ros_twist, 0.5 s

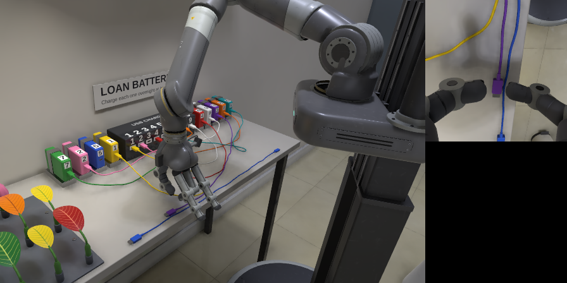R 442 132 46, -6 3 -100, -88 48 7, 21, tips 0 -23 158, 30 123 159, 0 21 160, -30 122 159. Base. Camera 223 848 608, 16 -88 -46, -97 -22 8

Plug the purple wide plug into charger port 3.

twist: {linear: {x: 0.002, y: -0.002, z: -0.076}, angular: {x: 0.00, y: 0.00, z: 0.02}}
gripper: {position: 0.022}
thumb: {thumb_x: 0.000, thumb_y: 0.000, thumb_z: 0.000}
index: {index_x: 0.000, index_y: 0.000, index_z: 0.000}
middle: {middle_x: 0.000, middle_y: 0.000, middle_z: 0.000}
ring: {ring_x: 0.000, ring_y: 0.000, ring_z: 0.000}
cmd_vel: {linear: {x: 0.000, y: 0.000}, angular: {z: 0.000}}
